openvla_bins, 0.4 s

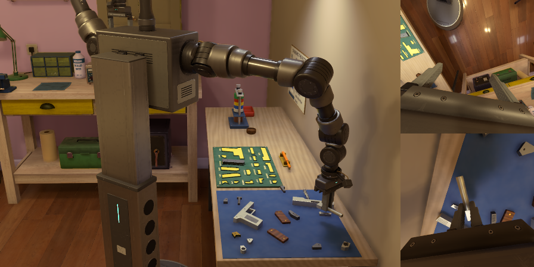R 459 264 1544, 1 93 36, -80 22 -56, 13. L -386 -497 2082, 0 93 36, -84 -20 51, 110. Base. Camera 863, 0 -93 -36

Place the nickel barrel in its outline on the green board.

106 97 196 128 154 137 17 128 128 128 128 128 128 255 128 128 128
